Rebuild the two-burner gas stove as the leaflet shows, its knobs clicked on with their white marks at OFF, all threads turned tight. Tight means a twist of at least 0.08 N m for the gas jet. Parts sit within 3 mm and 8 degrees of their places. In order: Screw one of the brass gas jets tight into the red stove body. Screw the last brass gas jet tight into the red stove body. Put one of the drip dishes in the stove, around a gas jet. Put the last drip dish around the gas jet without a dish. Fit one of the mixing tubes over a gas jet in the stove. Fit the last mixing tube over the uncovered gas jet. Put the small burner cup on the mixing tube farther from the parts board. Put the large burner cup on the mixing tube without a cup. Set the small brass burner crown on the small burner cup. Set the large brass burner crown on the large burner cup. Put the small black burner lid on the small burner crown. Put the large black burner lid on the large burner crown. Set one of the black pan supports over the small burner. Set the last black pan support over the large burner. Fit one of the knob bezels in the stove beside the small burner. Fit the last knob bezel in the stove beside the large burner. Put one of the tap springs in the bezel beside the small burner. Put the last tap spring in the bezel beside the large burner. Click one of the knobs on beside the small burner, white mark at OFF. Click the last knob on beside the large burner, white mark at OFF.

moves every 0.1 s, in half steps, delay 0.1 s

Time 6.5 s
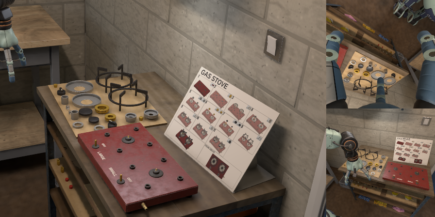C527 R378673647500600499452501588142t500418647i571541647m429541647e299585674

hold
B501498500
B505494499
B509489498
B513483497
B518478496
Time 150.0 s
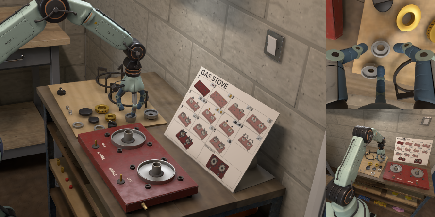C527 R485731696501600499476501597058t500463647i532518647m468518646e415623670

hold
hold
R499512498
R499524498
R500528500
R500524500
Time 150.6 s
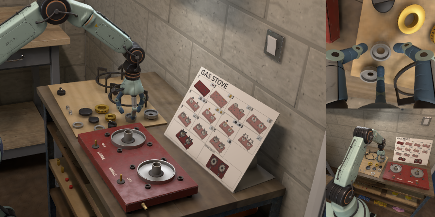C527 R485735696501600499476501597058t500463647i532518647m468518646e417625671

R500514500
hold
hold
Rt500505500i496498500m504498500
hold
Rt500505500i496498500
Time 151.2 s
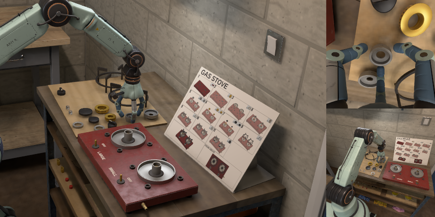C527 R485737696501600499476501597053t500466647i530517647m470518646e417625671

Rt500505500i496498500m503498500
Rt500505500i496498500m503498500
Rt500505500i496497500m503498500
Rt500505500i496497500m503498501
Rt500499500i500499500m501500501
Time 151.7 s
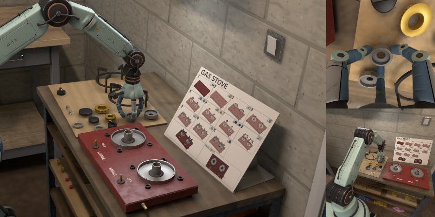C527 R485737696501600499476501597042t500472647i525515647m474515646e417625671

Rt500504498i495497498m504498498
Rt500508497i490494496m509495496
Rt500511496i486492494m512493495
hold
Ri488493495
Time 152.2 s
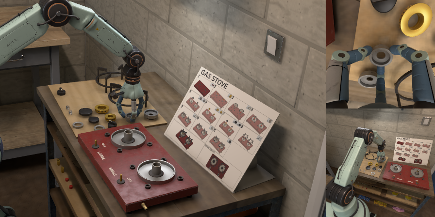C527 R485737696501600499476501597040t500473646i524514646m475515646e417625671

hold
hold
R500478500
R502454496
R504434483
R508426467
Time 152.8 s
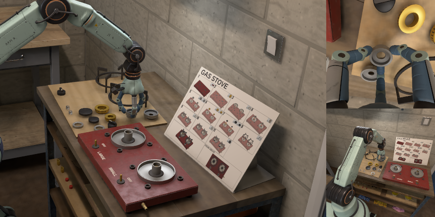C527 R485728694501600499476501597040t500474646i524514646m475515646e415621669

R514430443
R518444423
R522458409
R525472401
R527482397
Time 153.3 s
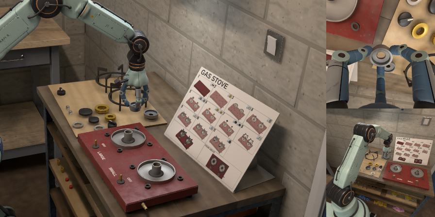C527 R490714672501600500476501597040t500474646i524514646m475514646e412615658

R526490395
R526496393
R527498391
R526500393
R526500395
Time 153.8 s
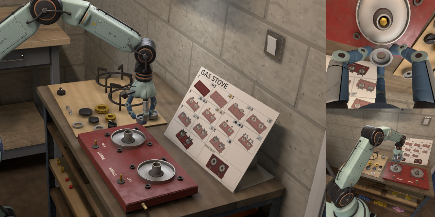C527 R497713643500600500476500597040t500474646i524514646m475514646e417618646

R527500394
R527500391
R527502394
R526502393
R526502393
